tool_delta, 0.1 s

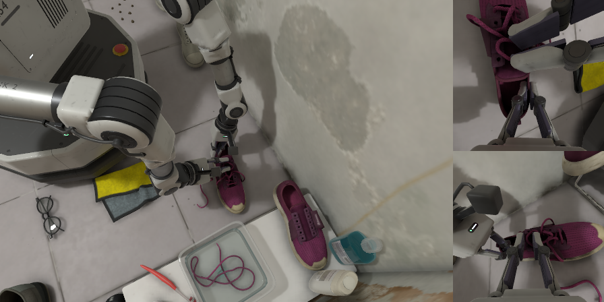R 37 836 321, 72 55 41, 20 41 -89, 16. L 11 884 382, -21 93 -29, -95 -27 -16, 4. Camera 947, 5 91 40, 100 -5 0

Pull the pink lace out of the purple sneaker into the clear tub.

R500500500500500500484 L500500500500500500497
